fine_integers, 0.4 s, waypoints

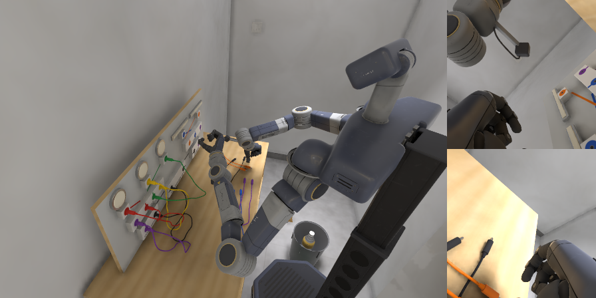R 520 -74 66, -13 -6 -99, 40 -92 0, 11, tips 17 28 107, 18 65 107, 6 44 74, -10 40 66, -22 39 59. L 583 189 296, 98 10 19, -10 100 0, 11, tips 17 -29 107, 18 -66 108, 6 -43 75, -10 -40 67, -21 -39 60. Base. Camera -124 721 878, 59 -54 -59, -66 -75 2
51972,-7394,6557,30378,6338,-2168,1127,1746,2828,10663,1789,6531,10748,648,4380,7429,-976,4014,6589,-2155,3935,5917,58294,18907,29594,-683,13798,804,1097,1729,-2857,10653,1755,-6567,10775,613,-4340,7460,-995,-4030,6655,-2095,-3915,5993,0,0,0

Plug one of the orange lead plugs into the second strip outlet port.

50801,-8146,871,30429,6186,-2121,1144,1750,2808,10673,1787,6543,10754,647,4381,7440,-978,4019,6570,-2137,3936,5922,58279,18912,29624,-678,13795,804,995,1732,-2846,10656,1693,-6553,10788,609,-4342,7472,-999,-4031,6664,-2142,-3916,6028,0,-7,-4
